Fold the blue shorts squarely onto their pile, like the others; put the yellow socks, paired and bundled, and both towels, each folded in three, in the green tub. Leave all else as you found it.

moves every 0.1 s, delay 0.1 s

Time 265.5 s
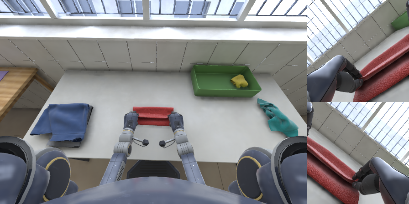C558 R529668323492579561490438578002t515537625i523554627m502553627r487551623l471553611e544619200 L476667324506579561491561422000t515461624i518445627m504447626r487448622l471447610e457619201 E500558

R500497500t500474500i499524498m502518498r501516499l502517499 L500497500t500529500i501479498m500482499r501482498
R500498499t500487500m501510498r502507498l502509499 L500497500t500515499i500488498m500490499r501492498
R500497499t500496500r501504498l501506498 Lt500504499i500495499l501496499
R500497500499500500500m500503500l501504499 L500498499t500499500
R500497500497500500500 L500496500497500500500l500499500
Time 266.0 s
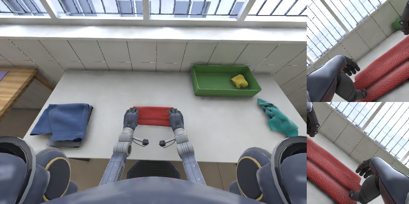C558 R529666323492579561490438578052t515513625i521580625m504580626r488579622l472580610e545618199 L476666324506579561491561422052t515488624i521420625m504421625r487420621l472418609e457619200 E500558

R500495501494500499500 L500494501494500500500
R500492503490500498500t500501500 L501493502490500501500
R500491504487500498500 L501492503487500502500
R500492504486500498500 L501491504486500502500e523503511
R499493504486500498500 L501492504486500501500e518505515
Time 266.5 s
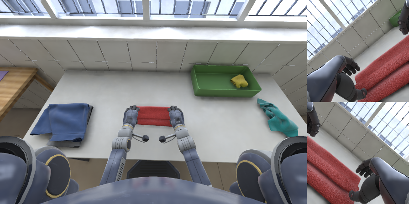C558 R529663324494587549489451586052t515513625i521581625m504581626r488581621l472583609e552621202 L476663325505587549490549414052t515487624i521419625m504420625r487419621l472417609e463619202 E500558

R499494504486500498500 L501494504486500501500e506509519
R499496504485500498500 L500496505486500501500
R499497505485500498500 L500497505485500502500
R499497505486500498500 L500497506485500502500
R498498505486500498500 L500498506486500501500
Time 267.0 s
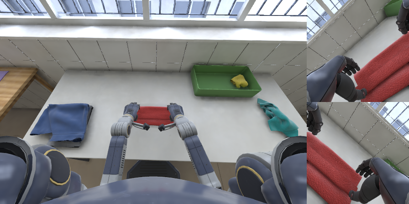C558 R529661326497597524488476596052t515514625i521581625m504581626r488581621l472583609e557628215 L477661327502597523489524403052t515487624i521419625m504420625r487419621l472417609e466625213 E500558

R499498506485500498500 L501499506486500501500
R499498507485500498500 L501499506486500501500
R499499507486500498500 L500499506486500501500
R499499505489500498500 L500499505489500501500
R500499503493500499500 L500499503492500501500
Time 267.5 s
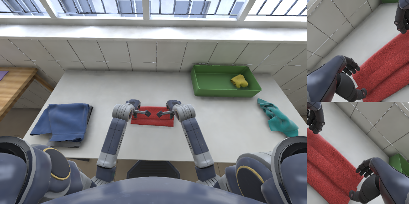C558 R528661328500600496487504599052t515514625i521581625m504581626r488581621l472583609e556633234 L477660329500600497489497401052t515487624i521419625m504420625r487419621l472417609e451632234 E500558

R500499501
R500499499499500500500
hold
hold
R500505500498500500500 L501505500497500501500
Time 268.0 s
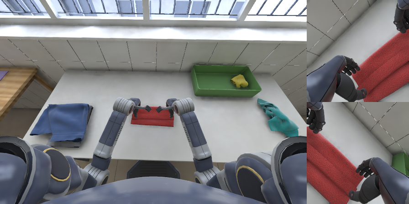C558 R528660329501599490487511599052t515514625i521581625m504581626r488581621l472583609e556633240 L477660330499599490489490401052t515487624i521419625m504420625r487419621l472417609e444633242 E500558

R499510500495501499500 L501511500494500501500
R499514499491501498500 L501514500491499501500
R498514498489501499500 L501514498489499501500
R499509494491501499500 L501509495492499501500
R500504490495500499500 L501503492495499500500
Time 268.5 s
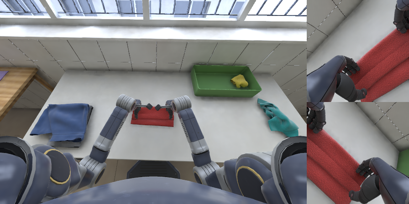C558 R527666328502597477489523597052t515514625i521581625m504581626r488581621l472583609e556633245 L477666329497597477490477403052t515487624i521419625m504420625r487419621l472417609e439632250 E500558

R500500485498500500500 L501500486
R500499481 L501499481
R500499480501500500500 L500499479
R500498481 L500498481501500500500
R500497483502500500500 L500497482502500500500
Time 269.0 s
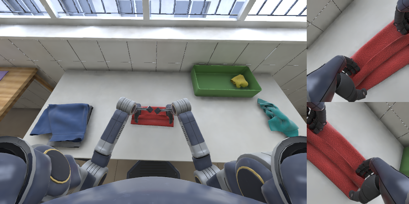C558 R527667320503596473489527596052t515514625i521581625m504581626r488581621l472583609e556633240 L477667322497596473491473404052t515487624i521419625m504420625r487419621l472417609e444633243 E500558

R501496483503500500500 L500496482503500500500
R501497481503500501500 L500497481503500500500e532494466
R501499479503500501500 L500500480504500500500e534490463
R500502481504500500500 L501501481505500500500e530487464
R500502484505500500500 L501501483505501500500e524486467
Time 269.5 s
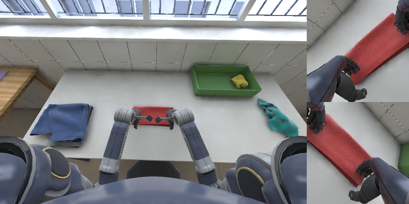C558 R528666311502598478489522597052t515514625i521581625m504581626r488581621l472583609e557631227 L477666312498598478491478403052t515487624i521419625m504420625r487419621l472417609e459630225 E500558

R500497490508500501500 L499497489508500500500e517485470
R500491495511500501500 L499492495511500499500e507487473
R500488497510500501500 L500489498510500499500e499491481
R500489499507500501500 L500489499507500499500e496495488
R500494500
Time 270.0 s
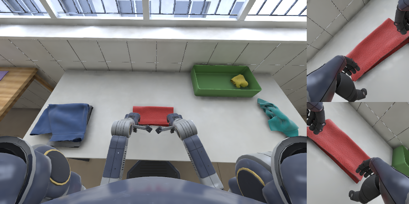C558 R527663307501600493489507599052t515514625i521581625m504581626r488581621l472583609e559627214 L477663308499600493490493401052t515487624i521419625m504420625r487419621l472417609e466623210 E500558

R500498500501500500500 L500498500
hold
hold
R498500503501500500500t500497500i500502500m500502500r500502500l500503500 L502500504502501500500t500503500i500498500m500497500r500497500l500498500
R495501507503499500500 L504501509503503500500
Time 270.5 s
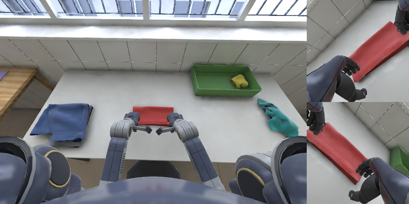C558 R528661307500600496489504599052t515514625i521581625m504581626r488581621l472583609e559626212 L477661308500600496490496401052t515487624i521419625m504420625r487419621l472417609e466623208 E500558

R493502511505499501500r500502500 L506502514504505499500
R492504513506499501500 L507503517505507499500
R493505512506499501500 L506505514506507499500
R495506509506499501500 L505506511506507499500
R497508505 L503509507505505499500
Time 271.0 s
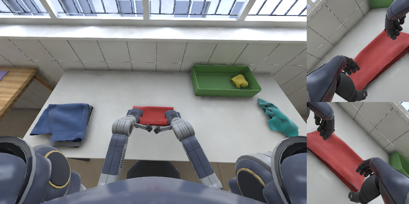C558 R524663313499600505487495599057t515511625i521582625m504582626r488583621l472586609e559627214 L481663316501600504481504402057t515489624i521418625m504417625r487416621l472415609e462625213 E500558

R499511502502499500500 L500511504
R500515502 L500515501501501500500
R500518501 L500517501
R500515500 L500515500
R500511499 L500511500
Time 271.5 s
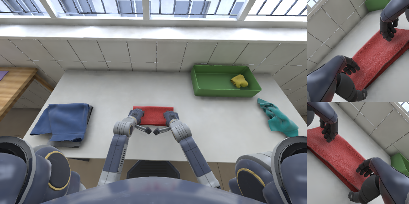C558 R523670316499600509486491599057t515511625i521582625m504582626r488583621l472586609e559627214 L481670319502600509475509403057t515489624i521418625m504417625r487416621l472415609e461626213 E500558

R500506499 L500506499
R501504499m500501500
Ri500501500 L500503499i500499500
Rm500501500
Rt500504500i500496500m500497500r500496500l500496500 Lt500495500i500504500m501504500r500504500l500505500
R500503500t500505500i500495500m500496501r500495500 L500503501t500494500i500505500m500505500r500505500
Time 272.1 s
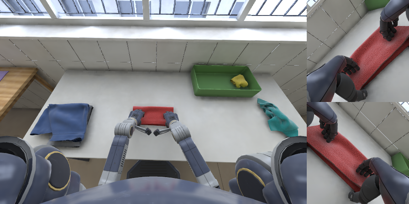C558 R523673316498599510486490598057t515511625i521582625m504582625r488583621l472586609e559627214 L481673319502600510476510404057t515490624i521417625m504417625r487416621l472415609e461626213 E500558

R500503502500500500500m500496501r500495500l500496500 L501503502500500500500i500505500r500505500l500505500
R500504502t500504500i500495500m500495500r500495500l500496500 L501503501t500496500i500505500m500504500r500505500l500505500
R500504501500501500500t500504500i500495500m500495500r500495500l500496500 L500503501t500496500i500505500m500504500r500505500l500505500
R500504501500501500500t500504500i500495500m500495500r500495500l500496500 L500503502500500499500r500505500l500505500
R500504501500500500500t500505500i500495500r500495500l500496500 L501503502t500496500i500504500m500504501r500505500l500505500
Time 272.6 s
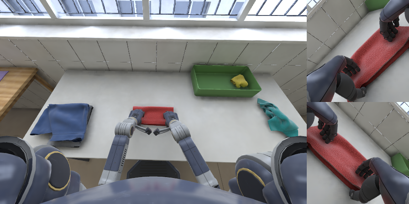C558 R523673318498599512486488598045t515516625i521576625m504576625r488576622l472579609e559627214 L482673321502599511476511404044t515483624i521423625m504423625r487423621l472424609e461626214 E500558

R500504502500500500500t500505500m500496500r500495500l500496500 L501502501500500500500t500496500i500504500m500504501r500505500l500505500
R500504502501500500500t500505499i500495500m500496500r500495500l500496500 L500502501501500500500t500496500i500504500m500504501r500504500l500505500
R500504502501500500500t500505500m500496501r500495500l500496500 L501503502501500500500t500496500i500504500m500504500r500505500l500505500
R500504501501500500500t500505500i500496500m500496501r500495500l500495500 L501503502501500500500t500496500i500504500m500505500r500505500l501505500
R500504502502500500500t500504500i500496500m500496500r500495500l500495500 L500503502501500499500t500496500i500504500m500504500r500505500l501505500
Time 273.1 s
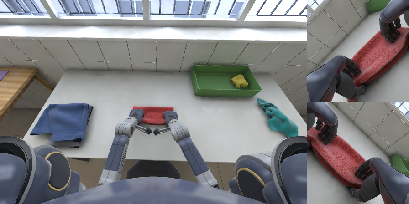C558 R523673319498599514486485598034t515521624i521570625m504570625r488569622l472572609e559627214 L482673322503599514476515404033t515478624i521429625m504429625r487430621l472431609e461626214 E500558

R500504502502500500500t500505500i500496500m500495500r500494500l500495500 L500503501502500499500t500495500i500504501m500504501r500505500l500505500
R500504501502500500500t500505500i500496500m500496500r500494500l500494500 L500503501503500499500t500495500m500504501r500505500l500505500
R500504501503500501500t500505500i500496500m500496500r500494500l500494500 L501503502503500499500t500495500i500505500m500504500r500505500l500505500
R500505502504501501500t500506499i500496500m500496500r500494499l500494500 L501504502503500499500t500495500i500506500m500505500r500505500l500505500
R501505502505501500500i500496500m500496500r500493499l500494500 L501504502504500499500t500494500i500506500m500505500r500505500l500505500
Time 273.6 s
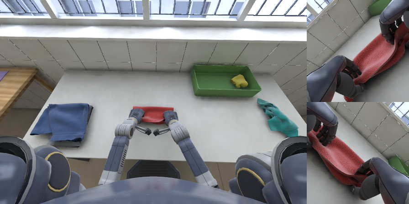C558 R523672321497598520486480597022t515527625i521564625m504564625r487562622l472564609e559627213 L483673324505598520476521405022t515473625i521436626m504436625r487437622l472439609e461626213 E500558

R500505501504500500500t500505500i500496501m500496501r500494500l500494500 L500504501504500499500t500494500i500506500m500505500r500505500l500505500
R500505500503500501500i500496500m500496500r500494500l500494500 L500504501503500499500t500498499i500508499m500506499r500506500l500505500
Rt499505500i500494500m500495500r500494499l501494500 Li500509499m500507499r500506500l500505500
Rt499501500i500493500m500494500r500493499l501494500 L500505500i500509499r500506500l500505500
Ri500492499r500493499l500495500 Li500503499m501506500r500507499
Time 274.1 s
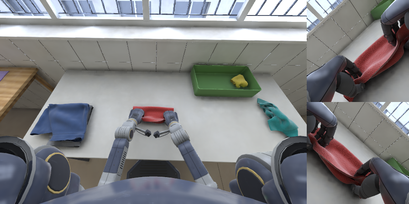C558 R522672322496596528487472595015t516529625i521559626m504559626r487555622l472554610e558626211 L483672325507596527476528407016t515473625i521441627m503441626r487445622l472447609e460625212 E500558

Ri500491498m500493499r501494499 Lm501507499r500507499
Ri500495499m500492499 Lm500507499
Rt500506499m500497499 Lt500485497i499511497m500505497r501503499l500499500
Rt501519495i500489496m501494497 Lt502473492i498518494m501507495
Rt502531489i499483493m501491495 Lt503464486i498523491m501510494
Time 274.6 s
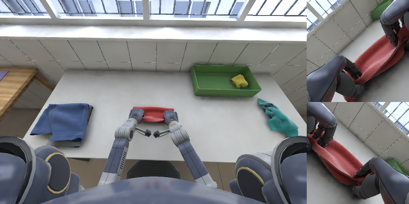C558 R522672322495596528487472595013t515527625i521555627m503555627r487549622l472549610e559626211 L483672325507596527476528407015t516474625i521443626m503444627r487451622l472451609e460625211 E500558

Rt503538484i498479490m501488494 Lt503466486m501511495l500501500
R501506498 Lr500503499
Lt502468486i499523490m501511495
Ri497479491 Lm501512495
Rt502535485 Lr501503499
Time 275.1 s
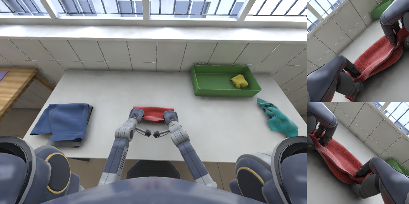C558 R522672322495596528487471595008t517531625i522554626m504555626r487550622l472549610e559626211 L483672325507596527476528407008t517468624i520445627m504445626r487450622l472451609e460625211 E500558

R502503498r501495497 L499502498t502467486i499523490
R502496499500500499500t502536484i496478490m501487494 L498496499500500500500m500512495
R502487500502500500500 L498487499502500500500i499524490
R502477501504501501500t502536484 L498476500504499499500t502467486i497524490
R502470502505500501500 L498469501505499499500t502466485m501512494
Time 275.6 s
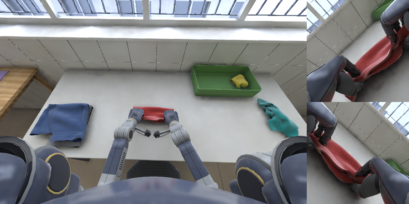C558 R523669322495595529486470594006t517532625i523553626m503553626r488547621l472549610e559625210 L483669325507596529476529407007t517468624i521445627m504446626r487451623l472451609e460624210 E500558

R502467504504499500500 L499467503504499499500t502465485i498524489m501513494
R501468506503499500500 L499468504504499499500
R501469509503498500500m502488494 L499468506503498499500e506500504
R500469510503498500500 L499469507503498500500m504512494
R500469511503498500500 L499469509503498500500t502464485
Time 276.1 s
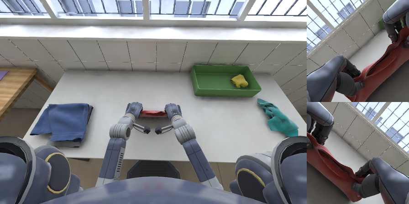C558 R523652325494593536485463592006t517533625i523554627m503553626r488546620l472549610e560626211 L482652327508593536479537409006t517468624i521446627m501448626r487451622l472451609e462624209 E500558

R500473511503498500500i496477490 L499473508502498499500i497525489
R500480509 L499479506502498499500
R500487506 L500487504
R500494502501500500500t502536484 L500494501m500514493
hold
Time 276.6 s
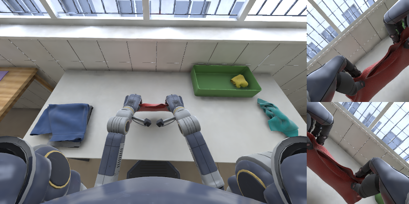C558 R523640331493592539483460590006t518533625i523553627m504553626r488546620l472549610e559629219 L482640331507592539482540410006t518468625i523446627m504447627r487451623l472451609e461627215 E500558

Lt502464484m502514493
hold
Rm501487494
hold
hold
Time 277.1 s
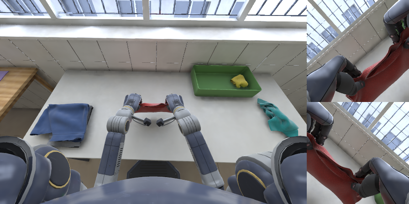C558 R523639331493591540483459590006t518533625i523554627m504553627r488546620l472549610e559629219 L482639331508592539482540410006t518468625i523446627m502447627r487452622l472451609e461627215 E500558

hold
hold
hold
hold
hold
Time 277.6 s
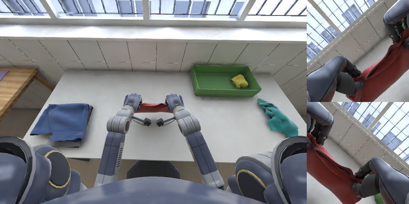C558 R523639331493591540483459590006t518532625i523553627m505553627r488546620l472549610e559629219 L482639331507592539482540410006t518468625i523446627m502447627r487452622l472451609e461627215 E500558

hold
hold
hold
hold
B500498500
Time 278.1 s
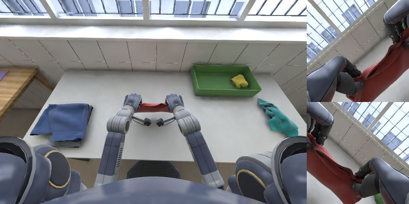C558 R523639331493591540483459590006t518532625i523553627m505553627r488546620l472549610e559629219 L482639331507592539482540410006t518468625i523446627m502447627r487452622l472451609e461627215 E500558

B501493500
B501485500
B501476500
R504500499500500501500 B502467499
B503460499
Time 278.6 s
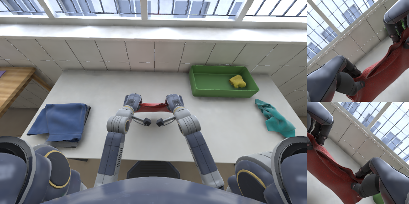C558 R524639331493591540483459590006t518532625i523553627m505553627r488546620l472549610e561629218 L483639331508592539482540410006t518468625i523447627m502447627r487452622l472451609e463627215 E500558

B503454499
B503448500
B504443500
B504440499
B504437499
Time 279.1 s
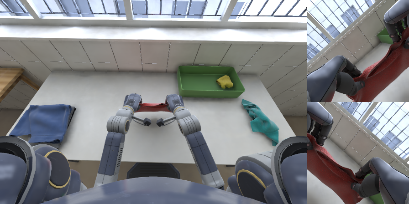C558 R523639331492591540483459590006t518532625i523553627m505553627r488546620l472549610e560629219 L482639331508592539482540410006t518468625i523447627m502447627r487452622l472451609e462627215 E500558

B505434499
B505432499
B504432499
B504433499
L500499499501500500500 B505436499
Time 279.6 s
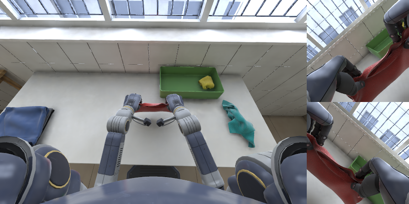C558 R523639331492591540483459590006t518532625i523553627m505553627r488546620l472549610e559629218 L482639331507592539482540410006t518468625i523447627m502447627r487452622l472451609e461627215 E500558

L499499499 B504439499
B504443499
R498499499 B504447499
B503453500
B502460500
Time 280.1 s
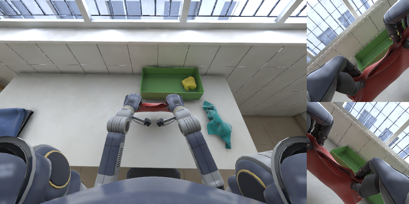C558 R523639331492591540483459590006t518532625i523553627m505553627r488546620l472549610e559629218 L482639331507591540482541410006t518468625i523447627m502447627r487452622l472451609e461627215 E500558

B502467500
B502475499
B501483499
B501491500
hold
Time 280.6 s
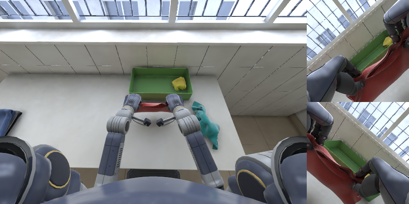C558 R522639331492591540483459590006t518532625i523553627m505553627r488546620l472549610e558629219 L481639331507591540482540410006t518468625i523447627m502447627r487452622l472451609e460626215 E500558

hold
hold
hold
hold
hold
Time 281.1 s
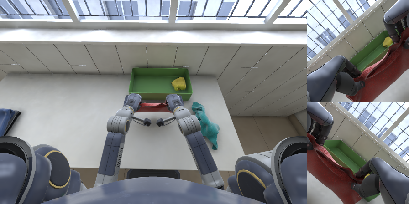C558 R523639331492591540483459590006t518532625i523553627m505553627r488546620l472549610e560629219 L482639331508591540482541410006t518468625i523447627m502447627r487452622l472451609e462627215 E500558

hold
R498493505 L498493505
R497485512 L497485512
R496479521 L496478521
R496475528 L495475528
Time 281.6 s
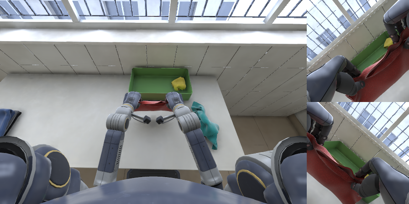C558 R522636334492591540483459590006t518532625i523553627m505553627r488546620l472549610e558630223 L482636334507591540482541410006t518468625i523447627m502447627r487452622l472451609e459629220 E500558

R496476531 L495477531
R497481532 L497481531500501499500
R499487533 L498486532
R500491533501501500500 L499491533
R500494535 L500494535
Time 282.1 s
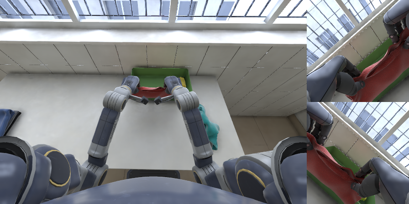C558 R521626351492592540483460590006t518532625i523553627m505553627r488546620l472549610e555633247 L480626351508592539482540410006t518468625i523447627m502447627r487452622l472451609e441632249 E500558

R500495537 L500495538501500500500
R501496539 L501496539
R501497539 L501497539
R501497538 L501497539
R501497538 L501497538
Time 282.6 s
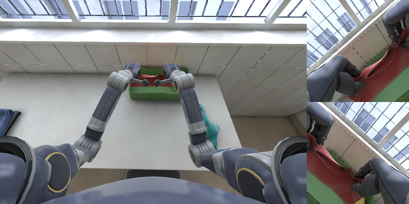C558 R521624372493591540484460590006t518532625i523553627m505553627r488546620l472549610e553629266 L480624372508592539482540410006t518468625i523447627m502447627r487452622l472451609e433625271 E500558

R501499538 L500498537e495481530
R501501537 L500501537
R501506538 L500507539
R501511539 L501512540
R501517537 L501517537
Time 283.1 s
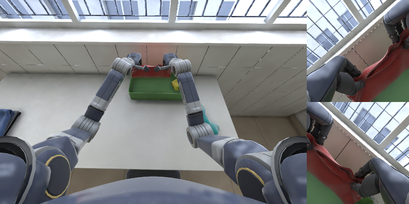C558 R521625393493592540483460590006t518532625i523553627m505553627r488546620l472549610e551621282 L480624394508592539482540410006t518468625i523447627m502447627r487452622l472451609e432615287 E500558

R501521533 L500522532
R500524524 L500525524
R500527515 L500527515
R500532509 L500533509
R500536506 L500537506
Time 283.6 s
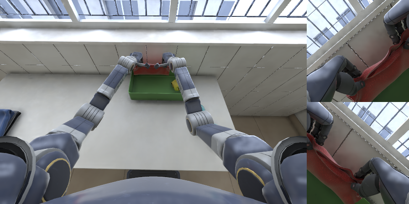C558 R522637409493592540484460590006t518532625i523553627m505553627r488546620l472549610e550614291 L480636410508592539482540410006t518468625i523447627m502447627r487452622l472451609e437608296 E500558

R500531503 L500532503
R500522500 L500523500
R500511499 L500512498
R500503498
hold
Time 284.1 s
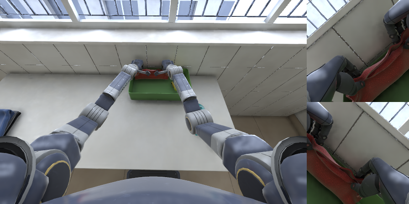C558 R521651412493591540484459590006t518533625i523553627m505553627r488546620l472549610e550613292 L480651412508591540482541410006t518468625i523447627m502447627r487452622l472451609e441609296 E500558

hold
hold
R500504497499500500500 L500504497
R500508494 L500508494499500500500
R500512489499500500500 L500512489498500501500
